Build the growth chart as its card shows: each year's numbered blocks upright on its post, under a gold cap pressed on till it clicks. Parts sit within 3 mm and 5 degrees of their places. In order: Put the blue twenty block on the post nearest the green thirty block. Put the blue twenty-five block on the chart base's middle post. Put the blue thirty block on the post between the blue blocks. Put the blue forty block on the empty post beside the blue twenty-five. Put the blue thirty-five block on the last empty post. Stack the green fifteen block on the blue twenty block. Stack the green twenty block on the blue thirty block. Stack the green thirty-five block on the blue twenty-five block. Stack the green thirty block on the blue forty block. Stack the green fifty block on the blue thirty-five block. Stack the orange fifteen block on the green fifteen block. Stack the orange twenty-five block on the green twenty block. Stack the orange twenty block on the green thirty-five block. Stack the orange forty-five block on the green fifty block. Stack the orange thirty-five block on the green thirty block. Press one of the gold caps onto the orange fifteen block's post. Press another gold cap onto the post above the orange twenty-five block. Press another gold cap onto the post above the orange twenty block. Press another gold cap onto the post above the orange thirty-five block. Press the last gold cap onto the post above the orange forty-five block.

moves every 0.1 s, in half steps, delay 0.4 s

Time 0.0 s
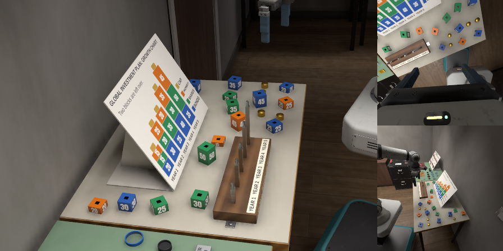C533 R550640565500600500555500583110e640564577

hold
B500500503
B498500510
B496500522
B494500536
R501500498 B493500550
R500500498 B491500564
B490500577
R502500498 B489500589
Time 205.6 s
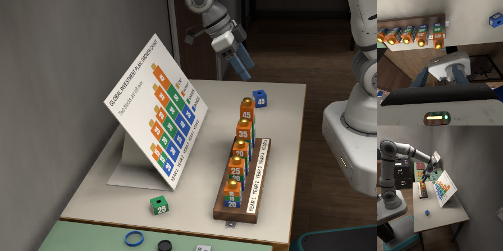C533 R529654541548587487525501597060e586568547

hold
R500500500
hold
hold
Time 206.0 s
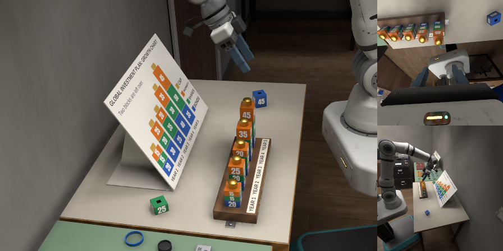C533 R529650541548587487525501597060e588567547

hold
hold
hold
hold
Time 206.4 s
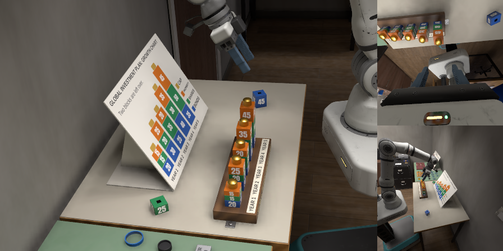C533 R529650541548587487525501597060e588567547

hold
hold
hold
hold
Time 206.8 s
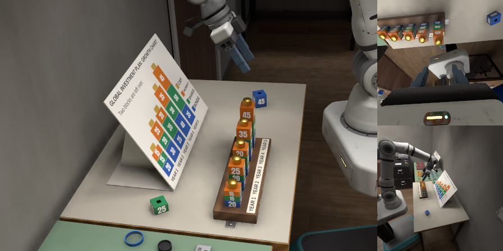C533 R529650541548587487525501597060e588567547

done
